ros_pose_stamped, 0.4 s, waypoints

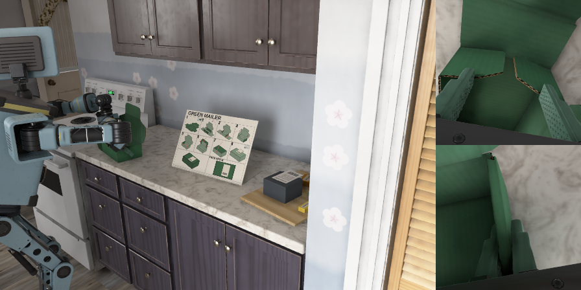R 530 -70 33, 62 -2 -78, -1 -100 1, 9. L 532 156 79, 2 -23 -97, 100 2 2, 74. Base. Camera -259 -1856 765, 57 74 -35, 78 -62 -3
right_pose: {position: {x: 0.5303, y: -0.0702, z: 0.0327}, orientation: {x: 0.944, y: -0.003, z: 0.329, w: 0.009}}
right_gripper: {position: 0.0088}
left_pose: {position: {x: 0.5323, y: 0.1560, z: 0.0789}, orientation: {x: 0.697, y: 0.708, z: -0.074, w: 0.087}}
left_gripper: {position: 0.0740}
base: {forward: 0.0000, left: 0.0000, turn_left: 0.000}

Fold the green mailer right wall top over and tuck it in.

right_pose: {position: {x: 0.5329, y: -0.0731, z: 0.0076}, orientation: {x: 0.944, y: 0.001, z: 0.331, w: 0.008}}
right_gripper: {position: 0.0138}
left_pose: {position: {x: 0.5318, y: 0.1552, z: 0.0669}, orientation: {x: 0.697, y: 0.709, z: -0.076, w: 0.078}}
left_gripper: {position: 0.0753}
base: {forward: 0.0001, left: -0.0002, turn_left: -0.001}
